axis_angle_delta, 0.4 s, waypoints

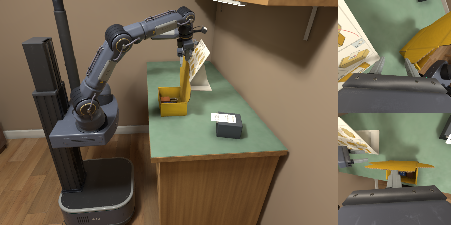R 568 -50 307, 16 34 -93, 7 -94 -34, 0. L 614 200 170, 0 -49 -87, -70 -62 35, 58. Base. Camera 330 -1160 626, 12 86 -50, 99 -12 2

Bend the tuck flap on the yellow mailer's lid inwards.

right position: 0.2 0.0 0.0; rotation: -0.03 0.06 -1.00 1.0
left position: 0.0 0.0 0.0
base: 0.0 0.0 0.0
